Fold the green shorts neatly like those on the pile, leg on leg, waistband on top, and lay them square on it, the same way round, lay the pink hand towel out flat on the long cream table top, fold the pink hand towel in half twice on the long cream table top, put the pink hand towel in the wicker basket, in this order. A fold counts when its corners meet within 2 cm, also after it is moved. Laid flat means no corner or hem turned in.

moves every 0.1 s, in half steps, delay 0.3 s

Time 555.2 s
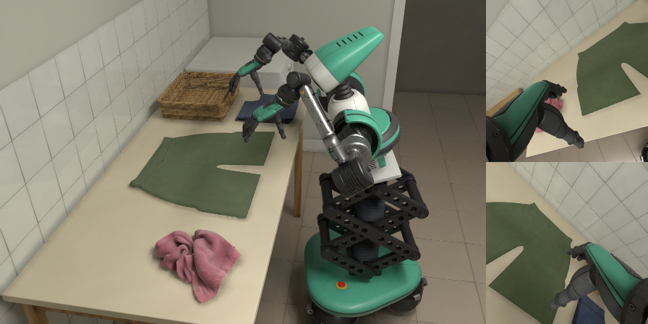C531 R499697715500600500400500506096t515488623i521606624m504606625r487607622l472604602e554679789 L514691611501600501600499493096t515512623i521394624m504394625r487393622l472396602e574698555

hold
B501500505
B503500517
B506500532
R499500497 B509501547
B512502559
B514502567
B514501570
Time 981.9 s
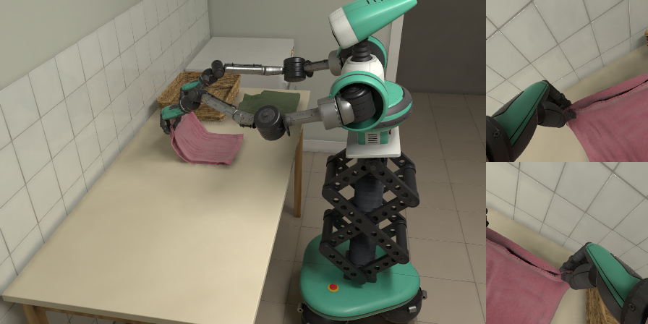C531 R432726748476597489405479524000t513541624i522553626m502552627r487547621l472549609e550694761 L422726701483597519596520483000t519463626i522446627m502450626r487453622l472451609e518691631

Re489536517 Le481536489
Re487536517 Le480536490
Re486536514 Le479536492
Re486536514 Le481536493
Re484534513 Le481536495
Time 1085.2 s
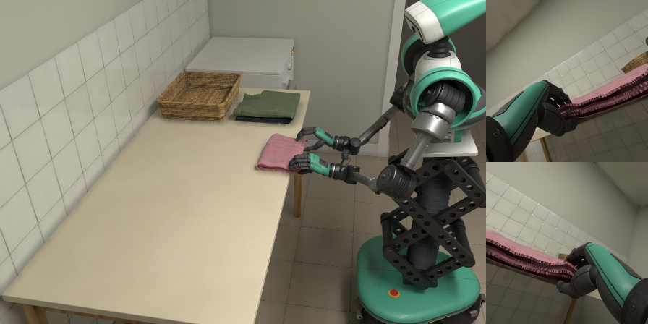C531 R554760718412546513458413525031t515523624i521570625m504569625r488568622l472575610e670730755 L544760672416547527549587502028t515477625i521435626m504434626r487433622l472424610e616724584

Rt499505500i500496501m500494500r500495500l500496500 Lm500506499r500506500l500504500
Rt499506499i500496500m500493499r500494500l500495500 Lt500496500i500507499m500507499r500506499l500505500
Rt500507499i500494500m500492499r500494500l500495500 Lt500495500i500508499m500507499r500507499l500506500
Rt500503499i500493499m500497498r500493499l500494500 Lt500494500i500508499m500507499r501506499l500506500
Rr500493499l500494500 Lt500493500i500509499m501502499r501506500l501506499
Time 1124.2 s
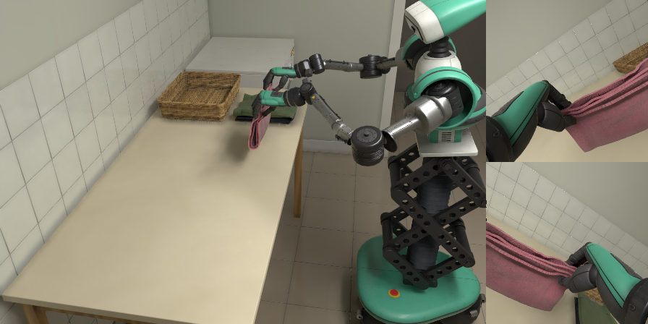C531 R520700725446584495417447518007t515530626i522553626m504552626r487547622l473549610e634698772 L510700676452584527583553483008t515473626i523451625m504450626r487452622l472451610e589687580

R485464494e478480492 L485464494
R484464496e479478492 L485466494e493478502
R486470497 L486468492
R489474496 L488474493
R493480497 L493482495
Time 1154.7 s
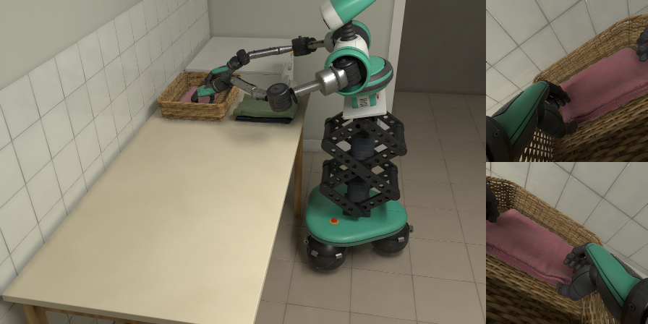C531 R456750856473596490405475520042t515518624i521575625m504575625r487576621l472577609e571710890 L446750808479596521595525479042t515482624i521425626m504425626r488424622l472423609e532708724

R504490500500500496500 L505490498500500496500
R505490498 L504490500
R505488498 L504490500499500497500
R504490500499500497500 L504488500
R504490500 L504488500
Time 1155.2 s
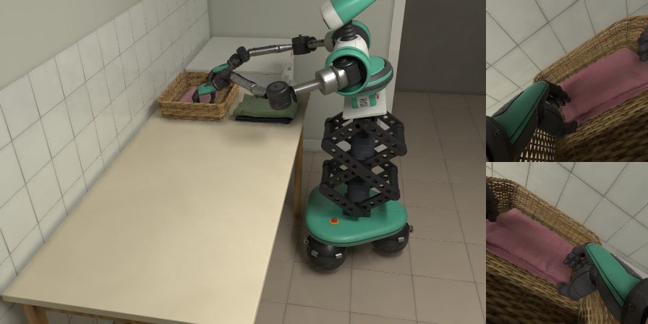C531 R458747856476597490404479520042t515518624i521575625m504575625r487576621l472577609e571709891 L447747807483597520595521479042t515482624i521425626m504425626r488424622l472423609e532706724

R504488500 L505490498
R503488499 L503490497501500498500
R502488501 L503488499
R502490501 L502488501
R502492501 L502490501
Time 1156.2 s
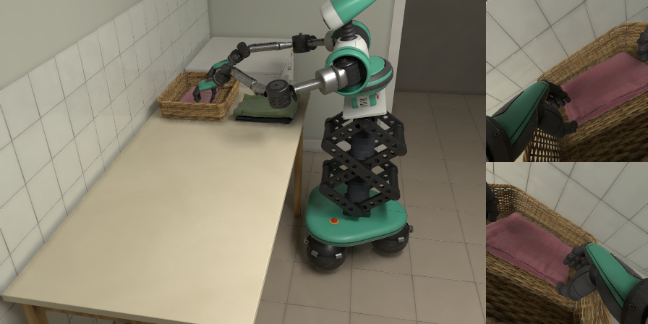C531 R459743856478597489404481520042t515518624i521575625m504575625r487576621l472577609e571707892 L449743807485597520596519479042t515482624i521425626m504425626r488424622l472423609e531704723

hold
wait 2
R501496498499500502500t500494500i500506500m500506500r500506500l501506500 L500496500t500505500i500494500m500494500r500495500l500494500
R500492500t500490500i500510500m500510500r500510500l500511500 L500494500499498502500t500510500i500490500m500490500r500490500l501492500
R501488503500500504500i500509500 L498488499500498504500i500491500l501493500
R500486500500500506500 L498486499500500504500
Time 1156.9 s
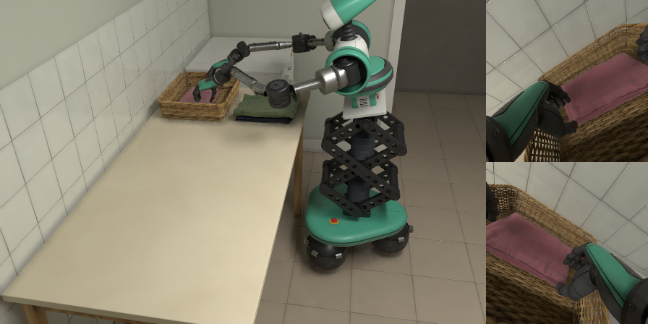C531 R459742856478597489404481520043t515518624i521575625m504576625r487576621l472577609e571707892 L449742807485597519596519479042t515482624i521425626m504425626r488424622l472422609e531704723

R501482498502500507500 L500482500502500507500l500498500
R501478498501502509500 L500480500501500509500m500499500l500498500
R502478501500500511500 L503480499501500509500
R502480501502500511500e508494512 L503478499503500510500l500499500
R504480500503500514500 L503480499503500514500
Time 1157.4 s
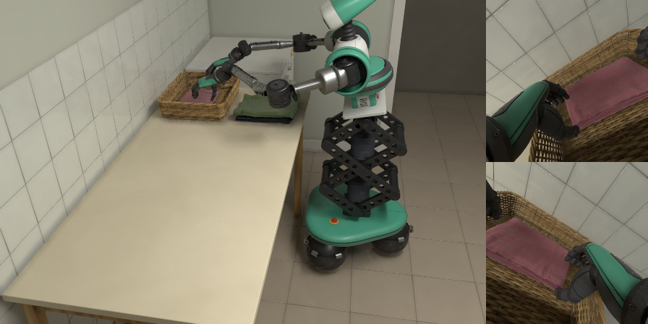C531 R459739856473596490405476520062t515508624i521585626m504585625r487586621l472588609e572707893 L448739807480596520595524480062t515491624i521415626m504415626r488415622l473413609e531704722

R505482498503500516500 L503484497503500516500
R505484498503500516500 L505484498504500517500
R507482498504500517500 L507482498504500518500e505500481
R508484496504500517500 L509482499504500518500
R508484496504500518500 L508482496503500516500
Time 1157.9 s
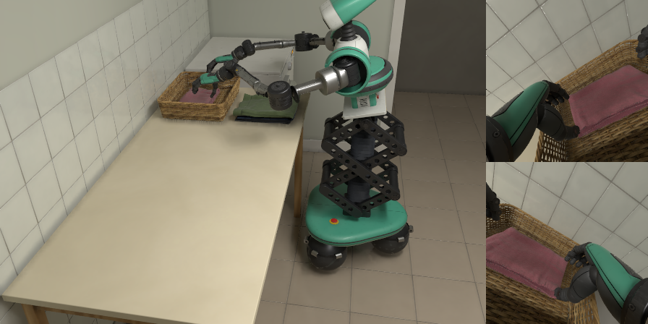C531 R459733856461592492409463520062t515508624i521585626m504585625r487586621l472588609e575707896 L448734807469592522591536481062t515492624i521415626m504415626r488415622l473412609e532704719

R508484496504500518500 L508484496503500516500
R510486497503500516500 L510486497504500518500
R510486497503500516500 L510486497504500518500
R510486495504500518500 L510486497504500517500
R510488495504500518500 L510488495504500517500
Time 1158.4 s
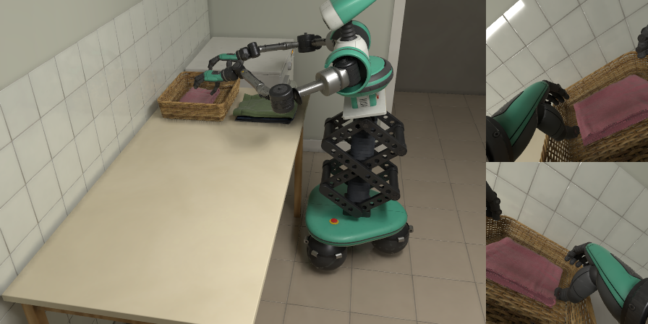C531 R461729855447585495416448518062t515508624i521585626m504585625r487586621l472588609e578709899 L450729806454585525584551482062t515492624i521415626m504415626r488415622l473412609e534705714

R510490495504500517500 L512488496502500518500
R513490494504500517500e513508505 L513490494502500518500
R513490494503500516500 L513490494504500517500
R513490494503500516500 L512492496503502514500
R510494495501500513500 L511494498501502513500
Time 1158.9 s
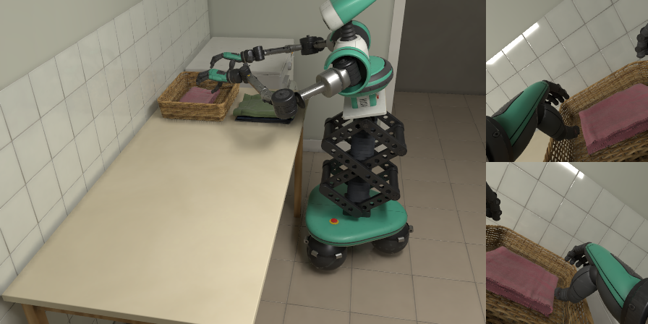C531 R463725854434575498426435516062t515508624i521585626m504585625r487586621l472588609e582713900 L452725805441576528575565484062t515492624i521415626m504415626r488414622l473412609e536709710

R507496498503500510500 L507494498503500510500
R505496498502500505500 L503496497502500507500
hold
R500498500499500502500 L503500499
R500500500
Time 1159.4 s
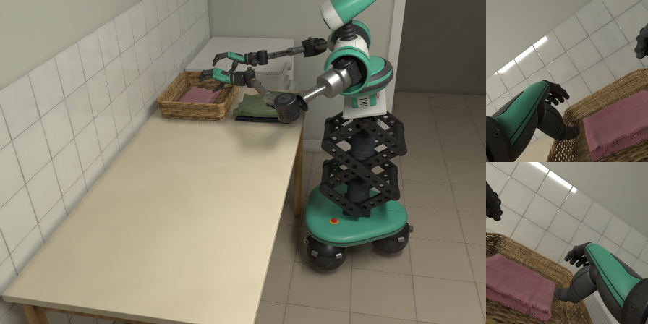C531 R465723853426567500434426515062t515508624i521585626m504585625r487586621l472588609e586716901 L454723804432567530567573486062t515492624i521415626m504415626r488414622l473412609e539712707

hold
hold
L497496497501500498500
L495494492500500496500
L490492486498502495500
L488492481498502493500
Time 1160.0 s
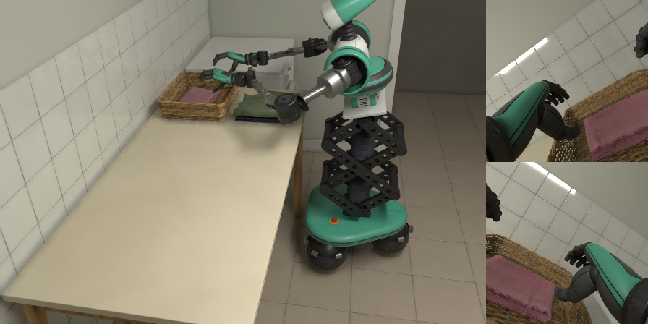C531 R465723853425566500435426515062t515508624i521585626m504585625r487586621l472588609e586717901 L455723804432567530566574486062t515492624i521415626m504415626r488414622l473412609e539713707

L486490475499502491500
L481490471497504490500e500472483
L479492471498504489500e500470483
L480494469498504489500
L479494471498504489500
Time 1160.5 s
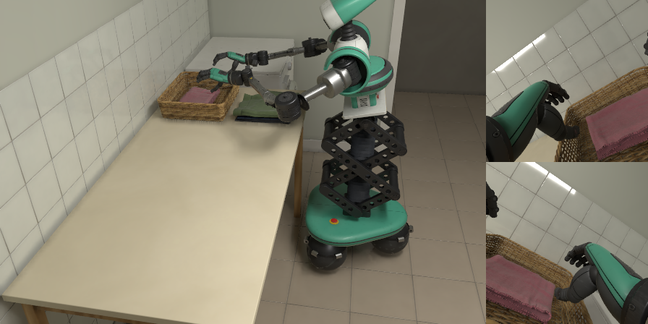C531 R465723853425566500435426515062t515508624i521585626m504585625r487586621l472588609e586717901 L452721800436571530570570484062t515492624i521415626m504415626r488414622l473412609e539709704

L477496470497502490500
L479496471497504490500
L479498471498504489500
L477500470498502489500
L477502470495502490500
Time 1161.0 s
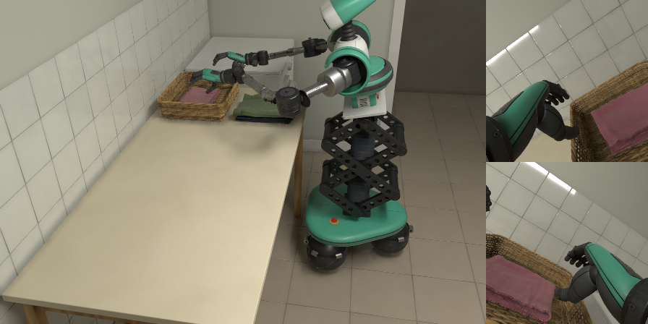C531 R465723853425566500435426515062t515508624i521585626m504585625r487586621l472588609e586717901 L446720791445578531576561479062t515492624i521415626m504415626r488414622l473412609e540702700

L478504473495504490500
L478504473497504490500
L478506473497502490500
L478508473497502490500e497480503
L480508473497502490500
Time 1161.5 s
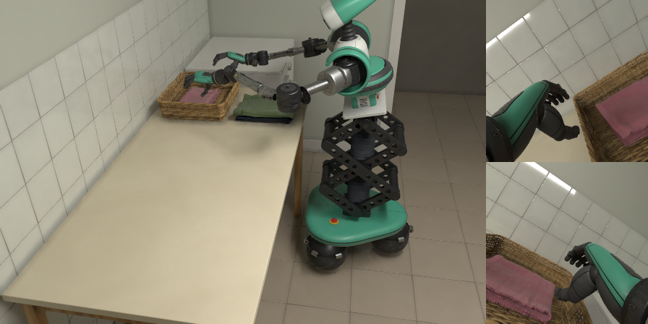C531 R465723853425566500435426515062t515508624i521585626m504585625r487586621l472588609e586717901 L440721784454584530581553475062t515492624i521415626m504415626r488414622l473412609e539698699

L478510473497502490500
L478514474498502489500
L477514476496502488500
L478516479496504488500
L478520479496504488500
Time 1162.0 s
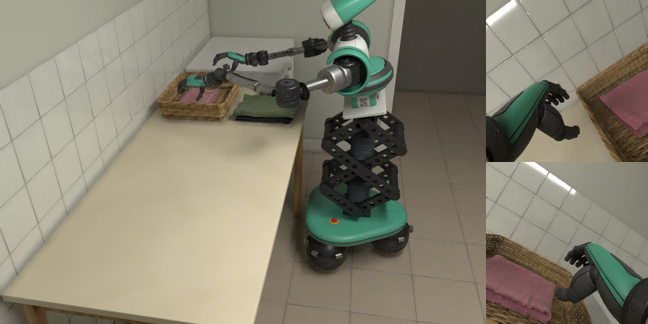C531 R465723853425566500435426515062t515508624i521585626m504585625r487586621l472588609e586717901 L434724777462588529585545472062t515492624i521415626m504415626r488414622l473412609e538694701

L478524483496502488500
L480526490495502490500
L483530494496502492500
L485530494498502493500
L487532495498502493500
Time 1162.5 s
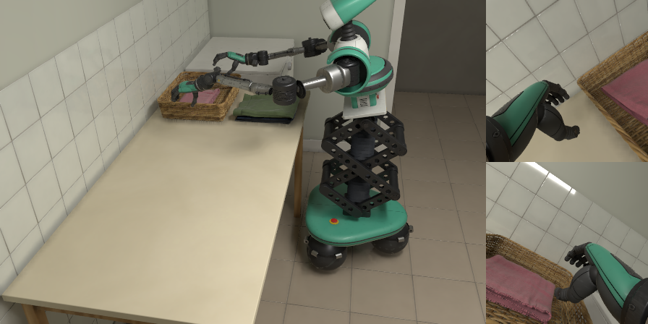C531 R465723853425566500435426515062t515508624i521585626m504585625r487586621l472588609e586717901 L428729771474593526589534468062t515492624i521415626m504415626r488414622l473412609e535693706

L489534496496502494500
L489534496498502495500
L490532498498502495500
L492530499498500495500
L496522500499500497500
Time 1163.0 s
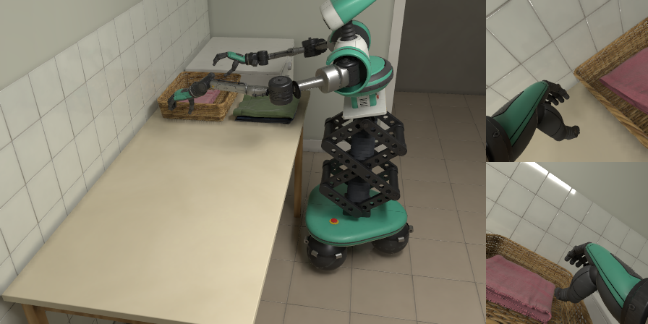C531 R465723853425566500435426515062t515508624i521585626m504585625r487586621l472588609e586717901 L424738769481595524590527465062t515492624i521415626m504415626r488414622l473412609e533697714

L498518499499500497500
L498512499
L500506500
hold
hold
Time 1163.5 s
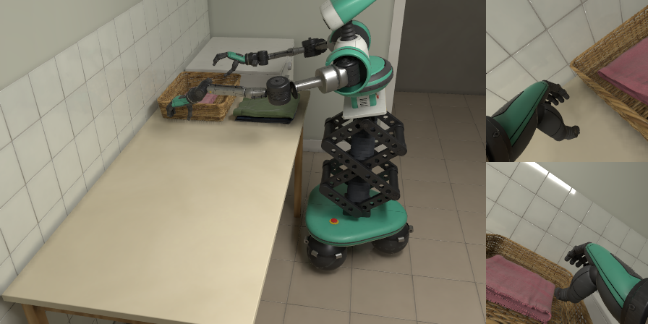C531 R465723853425566500435426515062t515508624i521585626m504585625r487586621l472588609e586717901 L423745769485596523591523464062t515492624i521415626m504415626r488414622l473412609e531700721

hold
hold
R502498501t500495500i500505500m500505500r500505500l501504499 L500492500t500505500i500494500m500495500r500494500l500496499
R502496501501500498500t500490500i500511500m500511500r500511500l500508497 L501484498t500511500i500489500m500489500r500489500l500491497
R502492501t500485500i500515500m500515500r500515500l500512495 L501476496501500503500t500516500i500485500m500485500r500487500l500488495
R502490501t500484499i500513499m500516500r500513500 L503470497502498505500t500516499i500485499m500484500r500488500l500491496
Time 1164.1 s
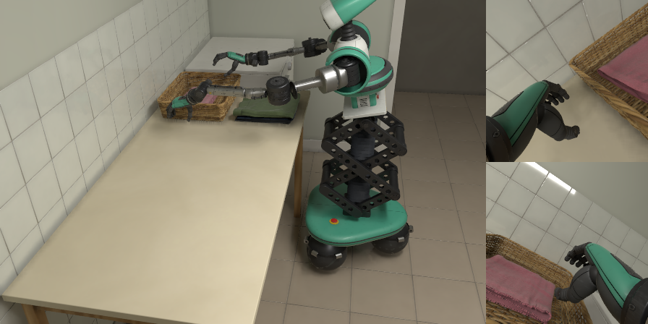C531 R465723853425566500435426515062t515508624i521585626m504585625r487586621l472588609e586717901 L423746769485596523591523464062t515492624i521415626m504414626r488414622l473412609e531700721

R504486501501500498500i500508499 L508464496502498507500r500492500l499492496e506480466
R504482501499500497500i500505499r500506500l500506497 L512458496502498507500r500493500
R506480502499500497500 L515454495502496505500
R507482503 L517456496502496505500
R509480504501498496500 L518456498502498505500
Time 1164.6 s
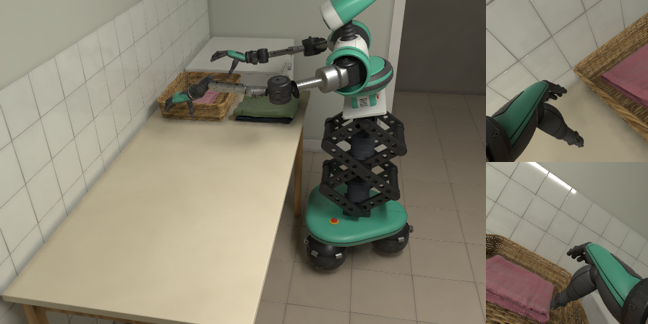C531 R466720853426567500434427514096t515489623i521604625m504606625r487604622l472601604e586715902 L423738768481595524590526466096t515511623i521396625m504394626r488397622l472397603e532697716

R509480505500498496500 L520456499504498508500
R511478506500500496500 L524458498504496508500
R515478506498500495500 L527462497504496508500
R518478509498500495500 L530464499503496510500
R520478510500500496500 L534466500501498509500
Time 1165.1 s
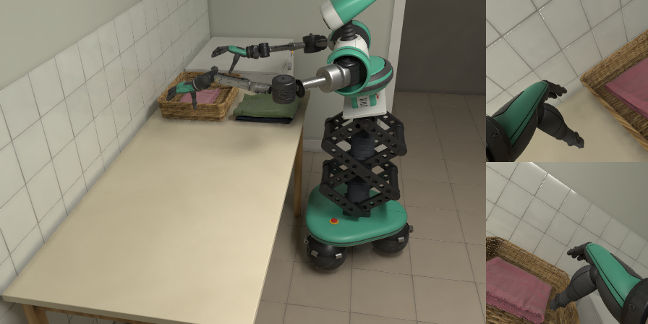C531 R468716854428569499431429514096t515488623i521605625m504606625r487607622l472604603e586712903 L428727768474593525589533469096t515512623i521396625m504394626r488393622l472396602e535692706

R520478510500500494500e511478515 L536468501502498507500
R519480511e511476515 L536468501504496508500e520486469
R520480510500500496500 L536470501504496508500
R522480508500500496500 L536470501502498507500
R522480508498500495500 L536472501502498505500
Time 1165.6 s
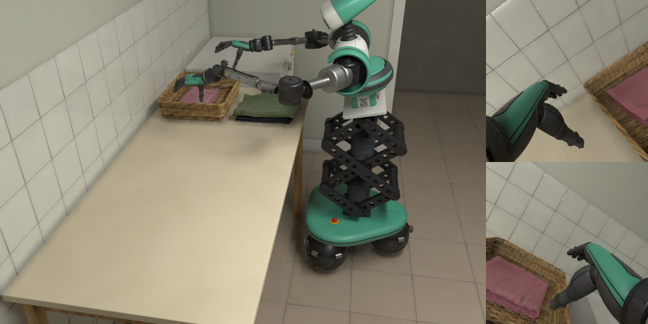C531 R473710856431573499428432515096t515488623i521605625m504606625r487607622l472604603e589708907 L436717767466590526587540473096t515512623i521396625m504394626r488393622l472396602e541690696

R520480510498500495500 L538472501502498505500
R520480510498500493500 L539472500502498505500
R520482510498500493500 L537472499501498503500
R521480508499500491500 L539474500499498502500
R520482510499500491500 L539474500499498502500
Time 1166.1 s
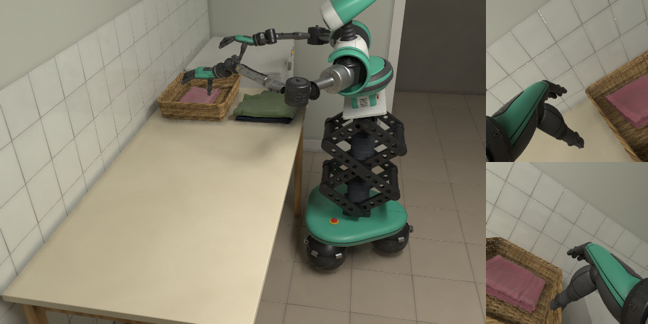C531 R479705859435576498425436516096t515488623i521605625m504606625r487607622l472604603e593703910 L446710767460587527585547476096t515512623i521396625m504394626r488393622l472396602e547688689

R521482508498500493500 L539474500
R521482508498500493500 L540474502502498501500
R521482508499500491500 L540476500
R521484508499500491500 L540478500500498500500
R521484508498500493500 L540478500499498502500
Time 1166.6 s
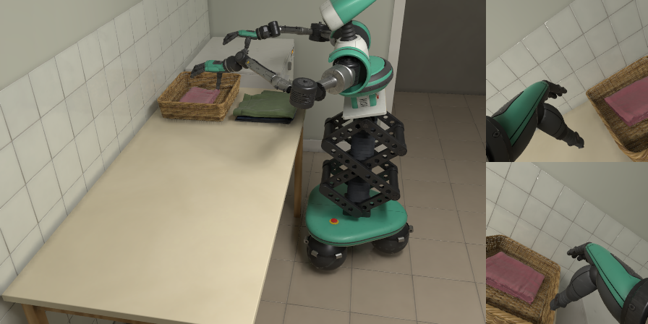C531 R484700861440580497421442517096t515488623i521605625m504606625r487607622l472604603e596700912 L457703767457586527585548478096t515512623i521396625m504394626r488393622l472396602e552687684

R521484508498500493500 L539478500499498502500
R518486504498500493500 L534480500500498500500
R516488504500500496500 L530484500500498500500e512490492
R511492504500500496500 L522490500
R507494503 L517492500
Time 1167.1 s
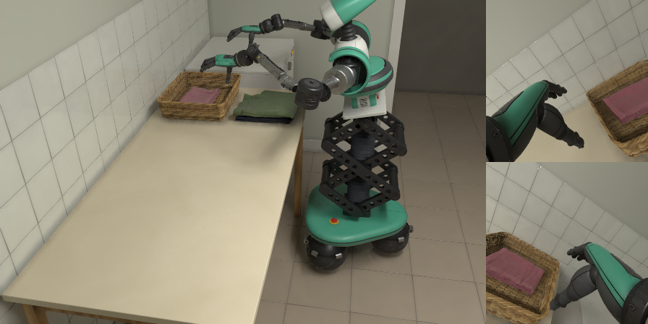C531 R491696863447585495416448518096t515488623i521605625m504606625r487607622l472604603e599696914 L468696767455586526585550481096t515512623i521396625m504394626r488393622l472396602e557686679

hold
hold
hold
hold
hold
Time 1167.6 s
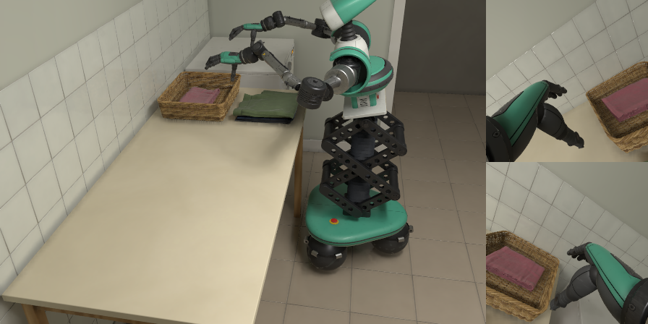C531 R492695864449586495415450518096t515488623i521605625m504606625r487607622l472604603e600695914 L472695767455586526585550481096t515512623i521396625m504394626r488393622l472396602e559685678

hold
hold
hold
hold
hold
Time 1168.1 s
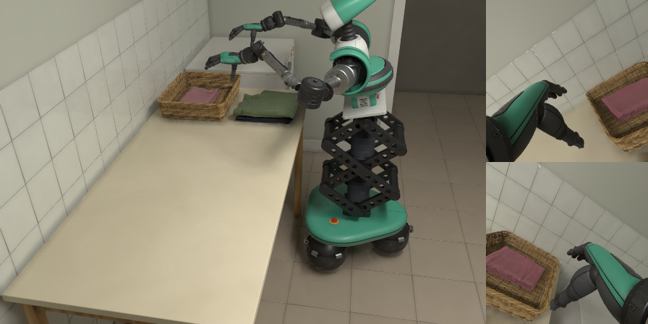C531 R492695864449586495415450518096t515488623i521605625m504606625r487607622l472604603e600695914 L472695767455586526585550481096t515512623i521396625m504394626r488393622l472396602e558685678

hold
hold
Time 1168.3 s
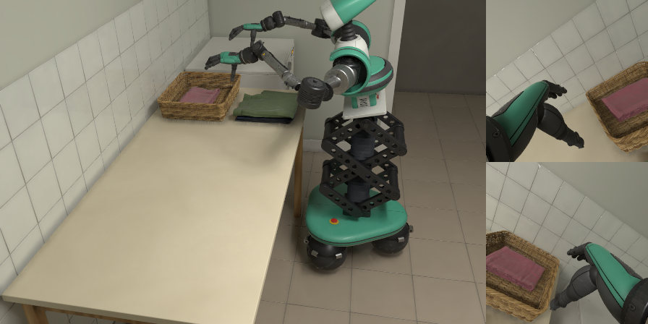C531 R492695864449586495415450518096t515488623i521605625m504606625r487607622l472604603e600695914 L472695767455586526585550481096t515512623i521396625m504394626r488393622l472396602e558685678

hold
hold
hold
hold
hold
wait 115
done
